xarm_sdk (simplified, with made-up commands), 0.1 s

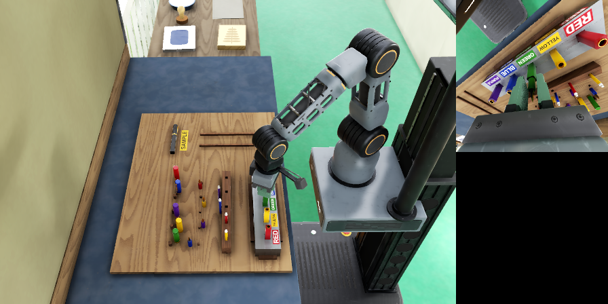R 364 179 125, 0 0 -100, 41 91 0, 19. Base. Camera 466 934 1088, 0 -68 -73, -100 0 -1
arm.set_servo_cartesian([363.8, 179.5, 124.6, -179.9, -0.1, 155.8])
arm.set_gripper_position(168)
base.move(0.0, 0.0, 0.0)

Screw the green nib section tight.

arm.set_servo_cartesian([363.8, 179.3, 124.5, -179.9, -0.1, 173.3])
arm.set_gripper_position(78)
